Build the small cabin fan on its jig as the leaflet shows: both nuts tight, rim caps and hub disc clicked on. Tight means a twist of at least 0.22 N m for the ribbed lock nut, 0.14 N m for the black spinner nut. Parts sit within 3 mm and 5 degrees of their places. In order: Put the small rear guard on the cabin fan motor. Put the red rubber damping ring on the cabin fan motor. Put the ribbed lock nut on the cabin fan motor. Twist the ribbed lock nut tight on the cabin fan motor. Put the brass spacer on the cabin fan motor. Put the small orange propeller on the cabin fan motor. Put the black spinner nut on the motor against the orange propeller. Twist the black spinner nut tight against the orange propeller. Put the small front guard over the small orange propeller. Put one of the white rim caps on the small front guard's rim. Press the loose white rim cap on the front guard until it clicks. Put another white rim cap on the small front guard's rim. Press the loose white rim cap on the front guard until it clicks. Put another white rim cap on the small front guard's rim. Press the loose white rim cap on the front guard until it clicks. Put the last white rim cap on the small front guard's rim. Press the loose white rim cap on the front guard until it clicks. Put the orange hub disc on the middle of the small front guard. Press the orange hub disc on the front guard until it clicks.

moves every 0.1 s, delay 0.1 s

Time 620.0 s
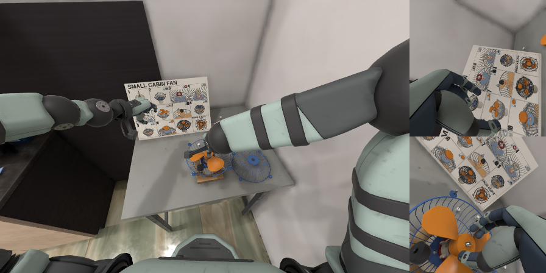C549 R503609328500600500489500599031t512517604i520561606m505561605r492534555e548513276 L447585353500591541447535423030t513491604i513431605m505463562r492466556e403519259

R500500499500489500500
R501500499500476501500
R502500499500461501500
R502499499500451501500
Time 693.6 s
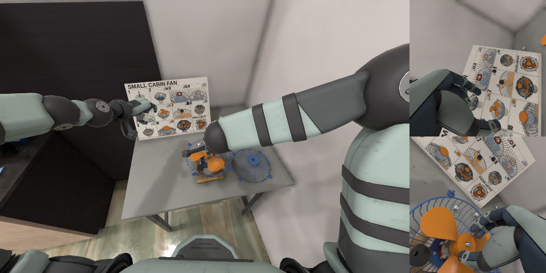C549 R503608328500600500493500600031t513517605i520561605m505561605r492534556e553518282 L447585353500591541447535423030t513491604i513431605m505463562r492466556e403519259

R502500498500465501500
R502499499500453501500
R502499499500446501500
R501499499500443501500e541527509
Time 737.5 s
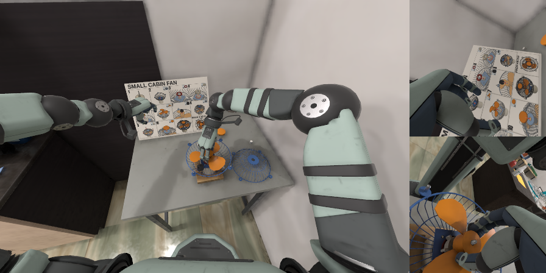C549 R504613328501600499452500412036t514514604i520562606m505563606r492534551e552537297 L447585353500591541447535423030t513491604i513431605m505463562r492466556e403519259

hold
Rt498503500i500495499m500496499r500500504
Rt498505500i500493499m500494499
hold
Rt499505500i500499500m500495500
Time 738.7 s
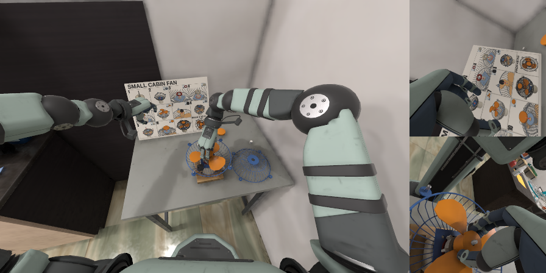C549 R504613328501600499452500412028t514518604i520557605m505559605r492534553e552537297 L447585353500591541447535423030t513491604i513431605m505463562r492466556e403519259

R500487500r500500498
R500484500
R500483500t499517496i499491498r500500498
R500482499
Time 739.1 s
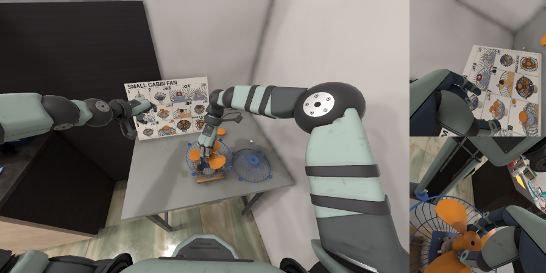C549 R504609328501600499452500412027t515518605i520557605m505559605r492534550e552535296 L447585353500591541447535423030t513491604i513431605m505463562r492466556e403519259

R501483499t499515496i499492498m500492497r500500498
R501484499t499512497i499494499m500494498r500501498
R501487499
R501492499
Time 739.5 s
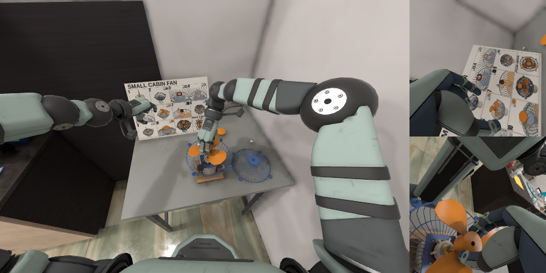C549 R504602328501600499452500412028t513517604i520557605m505559605r492534548e553532295 L447585353500591541447535423030t513491604i513431605m505463562r492466556e403519258

Rr500501499
hold
hold
hold
R502500501500502500500
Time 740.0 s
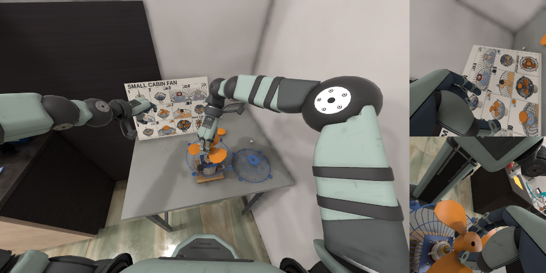C549 R504600329501600499452500412028t513517604i520557605m505559605r492536547e553532294 L447585353500591541447535423030t513491604i513431605m505463562r492466556e403519258

R504501506500506500500
R506502513499512500500
R508503520498518501500
R510503526498523501500
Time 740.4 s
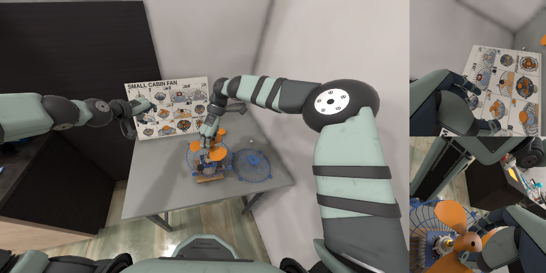C549 R506601333501600498442499419028t513517604i520557605m505559605r492536547e555534296 L447585353501591541447535423030t513491604i513431605m505463562r492466556e403519259

R512503531498528501500
R514503534497532501500
R517501538497536502500
R520499541497539503500
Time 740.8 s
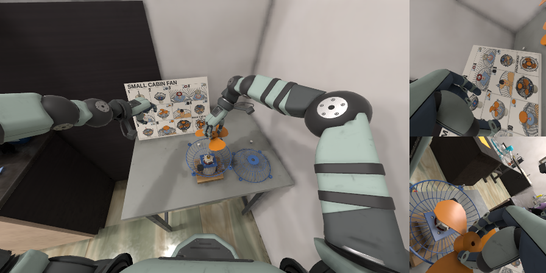C549 R510603347497600494413495450028t513517604i520557605m505559605r492536547e561541299 L447585353500591541447535423030t513491604i513431605m505463562r492466556e403519258

R522497542498541503500t502514497i499493498r499501500e516512501
R524495542498541503500t502515497m500493498e513507500
R525491542499541505500t502517496i499492497m500492497e508503499
R526487541499543506500t501518496i499491498e506499499
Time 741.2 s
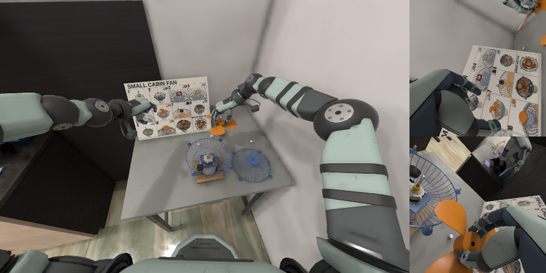C549 R519601365490599494401490506028t514517604i520557605m505559605r491536547e569545300 L447585353500591541447535423030t513491604i513431605m505463562r492466556e402519258

R526486537499540506500e503496498
R524485533500534504500e499495498
R522484528501529504500e496495499
R519485523501525503500t501516497i498492498m500493498e495495499
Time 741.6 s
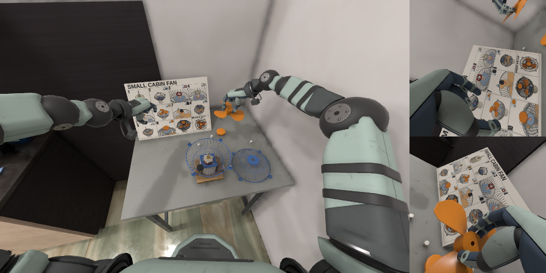C549 R529596381480598501420483558027t514517604i520556606m505558605r491536547e570544298 L447585353500591541447535423030t513491604i513432605m505463562r492466556e402519258

R516487518501520503500t501513497i499494498m500494498e494497500
R513489512501514502500e495498501
R509491507501509501500e496499501
R505495503
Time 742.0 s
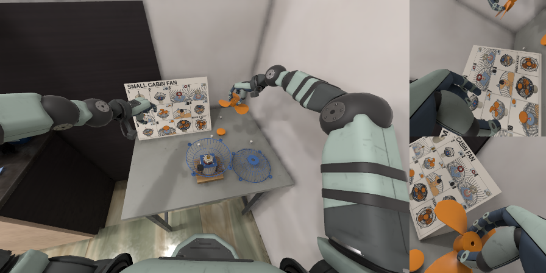C549 R536591389478597508438480576028t514517604i520557605m505558605r491536547e568541298 L447585353500591541447535423030t513491604i513431605m505463562r492466556e403519258

hold
R500500499500501500500
R500500498
hold
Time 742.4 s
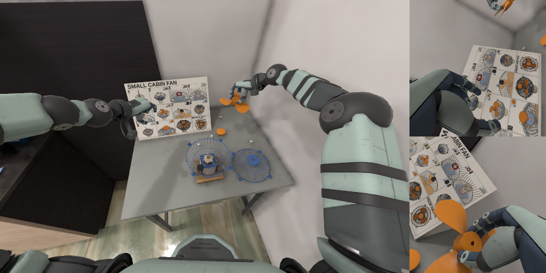C549 R536590390478597509441479578028t514517604i520557605m505558605r491536547e568540297 L447585353500591541447535423030t513491604i513431605m505463562r492466556e403519258

hold
Re505503501
hold
Re508503500
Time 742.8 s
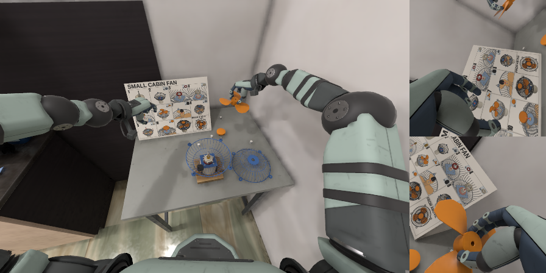C549 R536590390478597509441479578028t514517604i520557605m505558605r491536547e569540297 L447585353500591541447535423030t513491604i513431605m505463562r492466556e403519258

R498500493501494500500 L500502503500498499500
R493500483502485499500 L498508511501495498500
R488503475502477497500 L497515521502491496500
R486503472502474496500 L496521529502487494500
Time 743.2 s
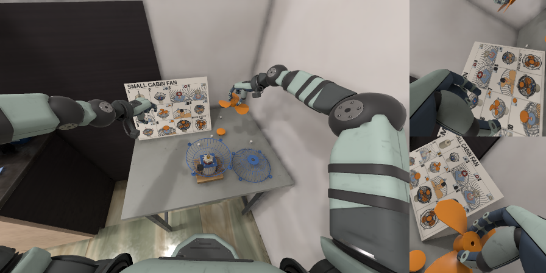C549 R534590386478597508430479568028t514517604i520557605m505558605r491536547e572540297 L446587356500591541452536420030t513491604i513431605m505463562r492466556e403519261

R485503471502473497500t501515497i499493498 L496524533502485493500
R485503470502472497500t501516496i498492498m500493498 L496525535502484493500
R485503469502472497500t501518496i498491498m500492498 L496524534503485493500
R485503469502472497500 L496522531503486494500
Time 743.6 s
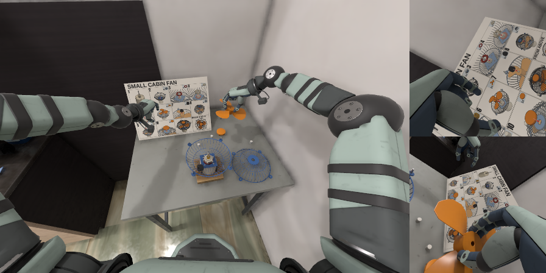C549 R527592372482598502406482530028t514517604i520557605m505559605r491536547e572542297 L444599373500590544477543412030t513491604i513431605m505463562r492466556e410526279

R484503469501472497500 L496519526502487495500
R484503470501473496500 L497515522502490496500
R485503470502473496500 L498511515502493497500
R484502469502472497500
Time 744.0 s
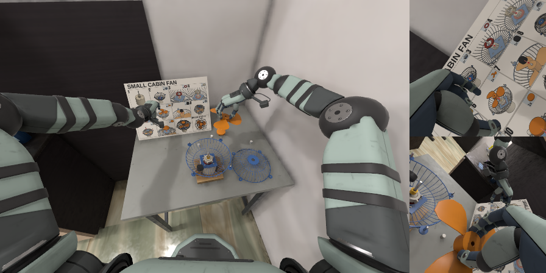C549 R521594361486599499401486495027t514518604i520557606m505559606r491536547e570543298 L442606382499589545493545411030t513491604i513431605m505463562r492466556e414531286

R484503468502472497500t500512497i499493498m500494498
R484503469502473497500t501514497m500493498 L500498498500500500500
R485503469502473497500t500512497m500494498 L500499499
R485503470502473497500e485500502
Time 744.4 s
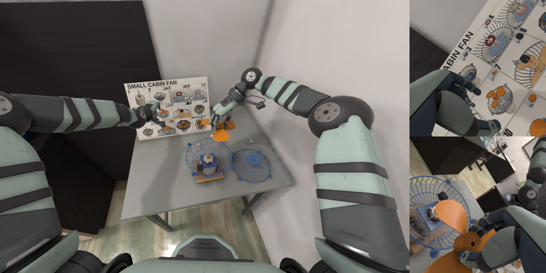C549 R515595349492600498411492456028t514517604i520557605m505559606r491536547e565544300 L442606383499589546495546411030t513491604i513431605m505463562r492466556e415532288

R485503470502472497500e484496500
R484503469501472496500e482493499
R484501471502475497500e481492498
R483500476502478498500e480495498
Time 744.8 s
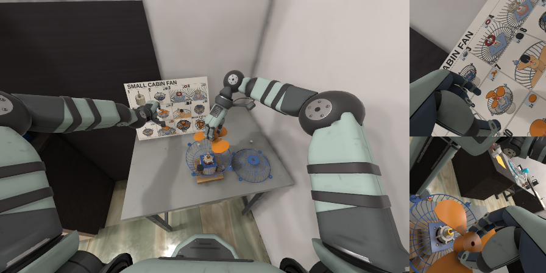C549 R508597336498600498435497424028t514517604i520557605m505558605r491536547e558541299 L442606383499589546495546411030t513491604i513431605m505463562r492466556e416533288

R486494494503490500500e488503502
R492487520503509504500e500513506
R498482539503522508500t501514497e508518509
R501481545503526509500e507518508
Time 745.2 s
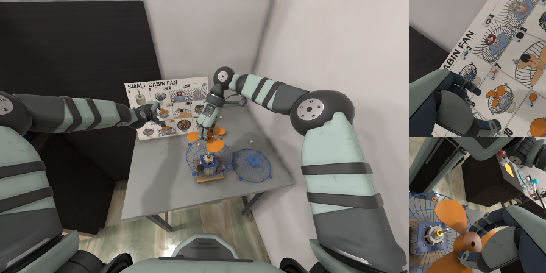C549 R503593339495600503438499422028t514517604i520557605m505559605r491536547e554540299 L442606384499589546495546411030t513491604i513431605m505463562r492466556e416533289

R500481544503527509500t501516497m499493498
R498481544504527509500t501517496i499492498m499492497
R498482542504527509500t502518496i499491498
R498485539504526508500
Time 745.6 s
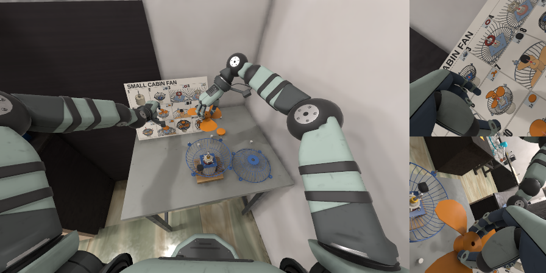C549 R502584361484598512411491455027t514517604i520557605m505558605r491536547e555548302 L442606383499589546495546411030t513491604i513431605m505463562r492466556e416533288

R498487536504527508500t501518496
R498488532504527509500
R499489530504526509500
R499489529504526509500
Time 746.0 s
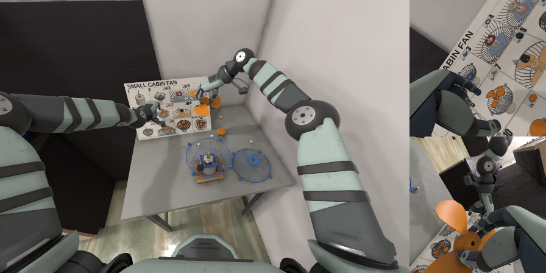C549 R501580375479595522403482486027t514518604i520557606m505558605r491536547e555548302 L442606383499589546495546411030t513491604i513431605m505463562r492466556e416533288

R498490529504527508500
R498490529504527508500
R497490529504527508500
R497490529504527509500
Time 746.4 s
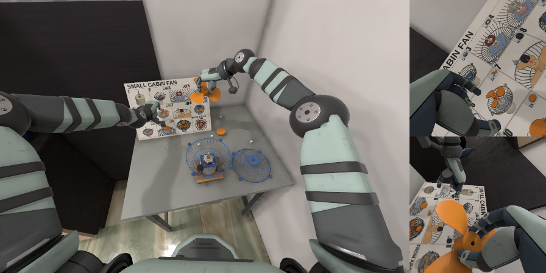C549 R500576389479591535407470522027t514518604i520557606m505558605r491536547e556544301 L442606383499589546495546411030t513491604i513431605m505463562r492466556e416533288

R497491529504526508500
R498492528504524508500
R498494520504519506500
R499496508
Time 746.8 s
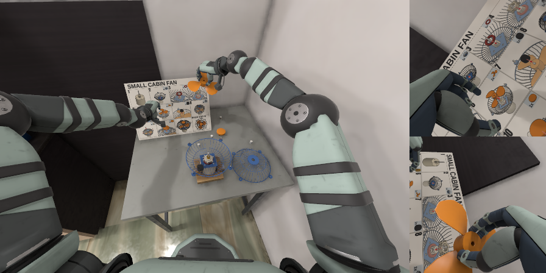C549 R499573402483587546425458552027t514518604i520557606m505558605r491536547e550543300 L442606383499589546495546411030t513491604i513431605m505463562r492466556e416533288

Rt499515497i499492498m500493498
Rt499512497i499494498m501495498
hold
hold
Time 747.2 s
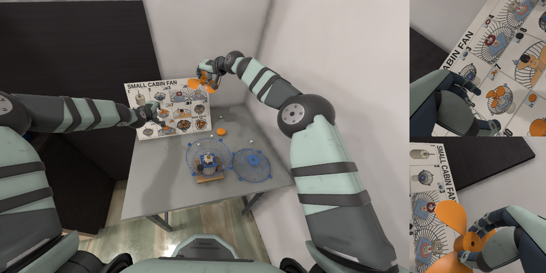C549 R499572403485586548428457554028t513517604i520557605m505559605r491536547e549543300 L442606383499589546495546411030t513491604i513431605m505463562r492466556e416533288

R500500498
R500500497
R500500497
hold
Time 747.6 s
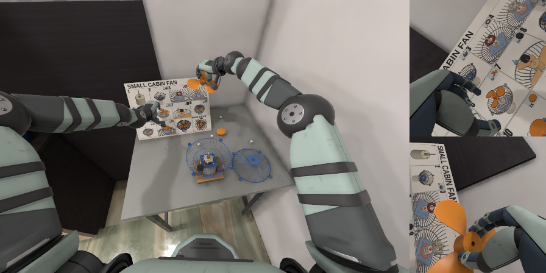C549 R498572403485586548428457554028t513517604i520557605m506559605r491536547e549543300 L442606383499589546495546411030t513491604i513431605m505463562r492466556e416533288

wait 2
R501495497e499499502 L501494499e500498502
R501488497t502513498e499492502 L501488499e500491502
R501484498e499489502 L501484498e501487503
R501488497e498493502 L501488498e501491503
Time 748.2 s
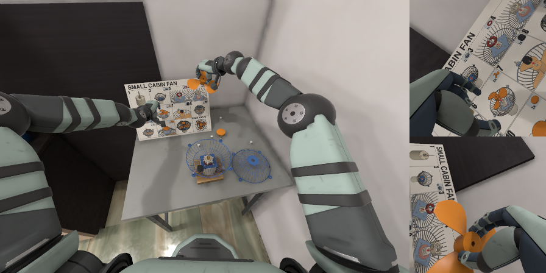C549 R498572403485586548428457554028t513517604i520557605m506559605r491536547e549542300 L442606383499589546495546411030t513491604i513431605m505463562r492466556e415532288

R502495498
hold
hold
hold
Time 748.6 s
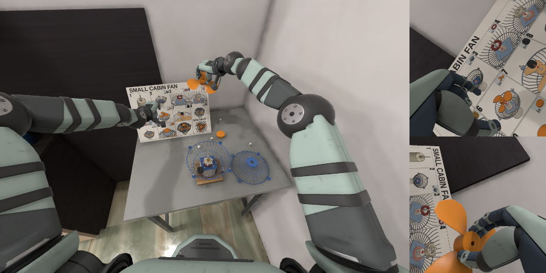C549 R499572403485586548428457554028t514517605i520557605m506559605r491536547e548543300 L442606383499589546495546411030t513491604i513431605m505463562r492466556e415533289

hold
B498498499
B492490496
R502499497 B483478492
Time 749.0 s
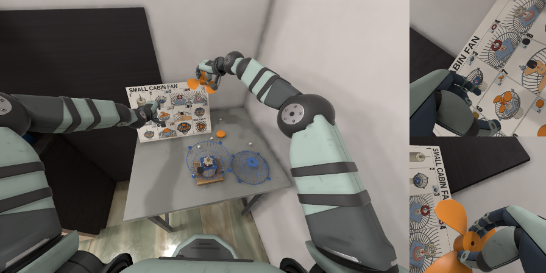C549 R498572403485586548428457554028t514517605i520557605m506559605r491536547e549543300 L442606383499589546495546411030t513491604i513431605m505463562r492466556e416533288

B473467487
B467460484
B466458483
B470461485
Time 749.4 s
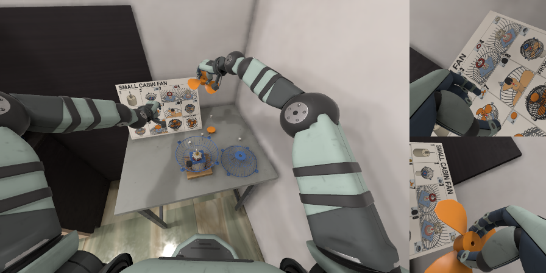C549 R499572402485586548428457554028t514517605i520557605m506559605r491536547e550542299 L443606383499589546495546411030t513491604i513431605m505463562r492466556e416532287

B476470489
B486483494
hold
hold
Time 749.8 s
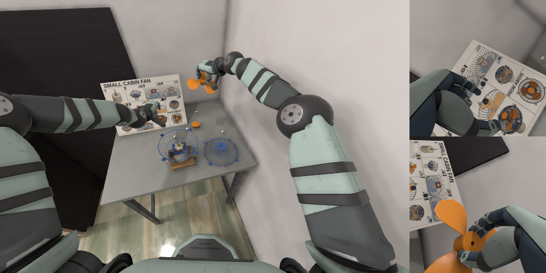C549 R498572404484586548428456554028t514517605i520557605m506559605r491536547e546544302 L441606384498589546495546411030t513491604i513431605m505463562r492466556e413533290

hold
hold
hold
L503497496
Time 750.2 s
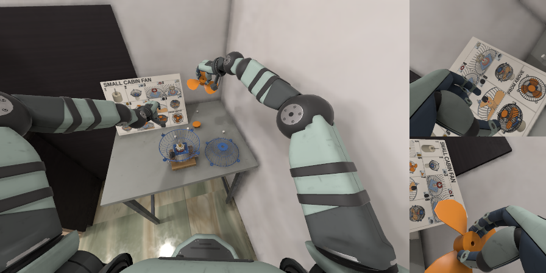C549 R499573403485587548428457554028t514517605i520557605m506559605r491536547e549543299 L442607383499589546495546411030t513491604i513431605m505463562r492466556e416533288

hold
hold
hold
hold
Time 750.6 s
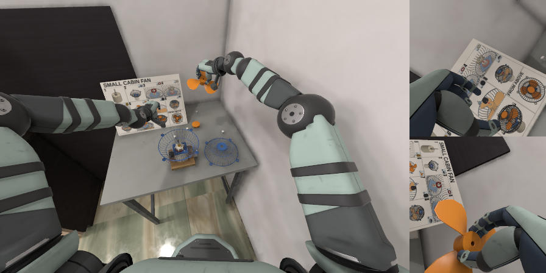C549 R498572403485586548428457554028t514517605i520557605m506559605r491536547e548543300 L442606383499589546495546411030t513491604i513431605m505463562r492466556e415533288

L510495489497495500500t500498500i500502500
L518492479493489501500i500501500
L527489471489484502500t500493500i500506500r500500499
L531488466487480502500t500498500i500501500r500499500
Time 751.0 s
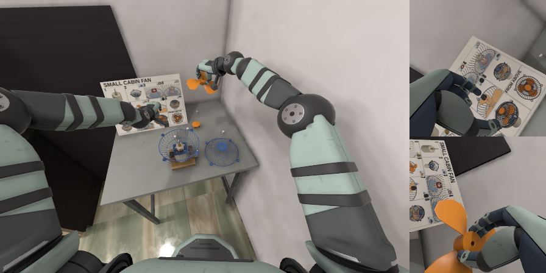C549 R498572403485586548428457554028t514517605i520557605m506559605r491536547e549543300 L445605379496591541502541409029t513490604i513433605m505463562r492466556e420530288

L532488463486477502500t500497500i500502500r500499500
L530491461486477503500t501491499i501509499m500500499r500500499
L527496457485481504500t500499500i500502500m500501500r500501500
L523502455485487506500i500499500
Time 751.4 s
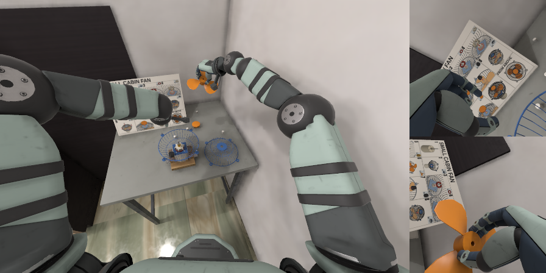C549 R498572403485586548428457554028t514517605i520557605m506559605r491536547e548543300 L457601364484597519529523407022t513485604i513437605m505463562r492466555e440522288

L517510455486492507500t499504501m500500501r500500501
L511518458487495508500
L507523465488497508500
L505523474490499509500e530508502
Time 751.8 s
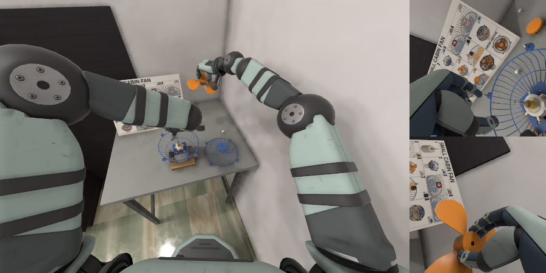C549 R498572403485586548428457554028t514517605i520557605m506559605r491536547e548543300 L464607343472596495541507409023t512486604i513436605m505463563r492466556e455521287

L503522485493500509500e531510502
L502518493495500508500
L501511497497500505500
hold
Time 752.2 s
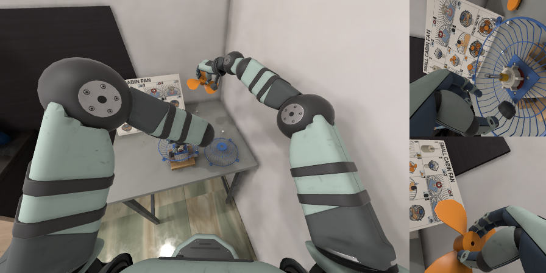C549 R498572403485586548428457554028t514517605i520557605m506559605r491536547e548543300 L465615338461591485541503409023t512486605i513436605m505463563r492466556e465525288

hold
hold
hold
hold
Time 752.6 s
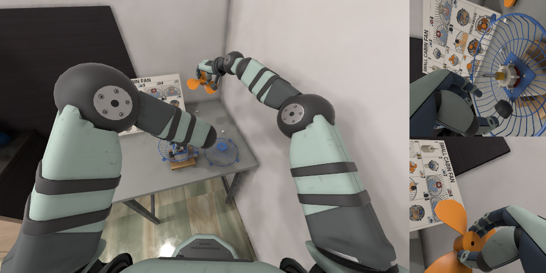C549 R498572403485586548428457554028t514517605i520557605m506559605r491536547e548543300 L465615338460590485541503409023t512486605i513436605m505463563r492466556e466525288

L500501499
L499503498
L498504498
L498505498
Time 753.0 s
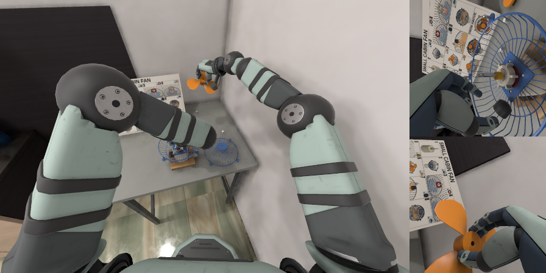C549 R498572403485586548428457554028t514517605i520557605m506559605r491536547e548543300 L465617337460590485541503409023t512486605i513436605m505463563r492466556e466526288

L498505498
L499505497
L499505497
L499505498
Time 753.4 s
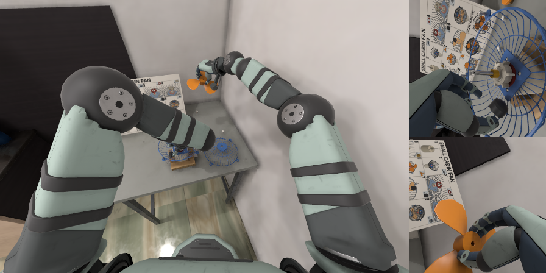C549 R498572403485586548428457554028t514517605i520557605m506559605r491536547e548543300 L464619337460590485541503409023t512486605i513436605m505463563r492466556e466527289

L498505498
L498505498
L498505498
L499505498
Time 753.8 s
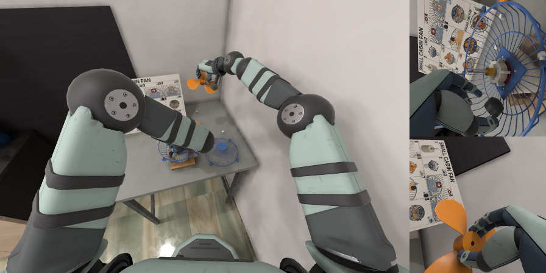C549 R498572403485586548428457554028t514517605i520557605m506559605r491536547e548543300 L463621337460590485541503409023t512486605i513436605m505463563r492466556e466528290

L499505498
L498504498
L498504498
L498504498
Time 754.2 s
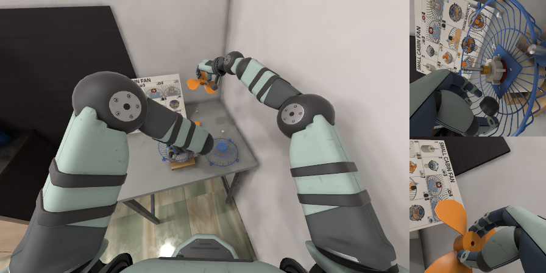C549 R498572403485586548428457554028t514517605i520557605m506559605r491536547e548543300 L463623336460590485541503409023t512486605i513436605m505463563r492466556e466529291

L498505498
hold
L499501499
hold
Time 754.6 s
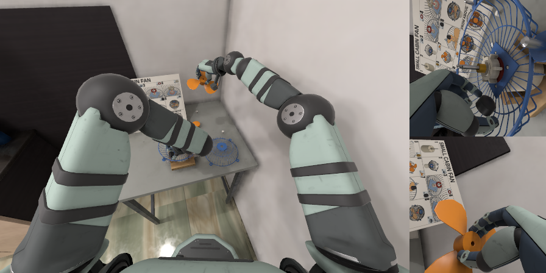C549 R498572403485586548428457554028t514517605i520557605m506559605r491536547e548543300 L462625336460590485541503409023t512486605i513436605m505463563r492466556e466530292

hold
Lt501501500
hold
hold
L499501498
hold
L500499499
Lt500502500
hold
Lt500501500
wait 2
L499500498t500499500
Lt500496500i500503500
Lt500495500i500504500
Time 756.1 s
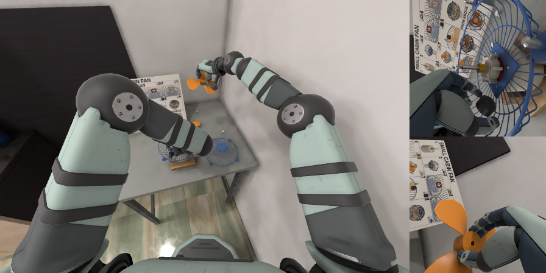C549 R498572403485586548428457554028t514517605i520557605m506559605r491536547e548543300 L462625336460590485541503409023t513486604i513436605m505463563r492466556e466530292

hold
L500499499t500496500i500503500
Lt500496500i500503500
Li499504500
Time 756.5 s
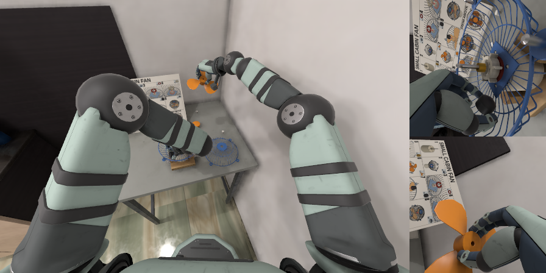C549 R498572403485586548428457554028t514517605i520557605m506559605r491536547e548543300 L462625336460590485541503409017t513481604i513440605m505463563r492466556e466530292

Lt499496500
Lt499500500i500499500
Lt500495499i501504499m500500499r500500499
Lt501491498i502509498m500500497r500500497
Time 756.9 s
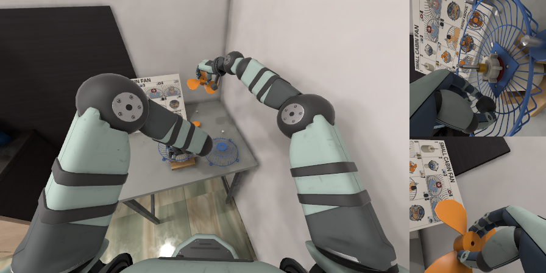C549 R498572403485586548428457554028t514517605i520557605m506559605r491536547e548543300 L462625336460590485541503409014t513479605i512441605m505463563r492466556e466530292

Lt501488497i501512497
Li501511497m500500497
Lt501488497i501511497m500500497r500500498
Lr500500498
